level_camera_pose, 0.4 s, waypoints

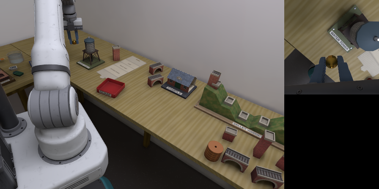R -346 468 1015, 1 100 0, 97 -1 24, 23. Base. Camera 1430, 4 63 78, 100 -6 0
R414617504501600500597499524023 B500500500

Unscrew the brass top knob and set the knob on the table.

R405641496501600500599499486000
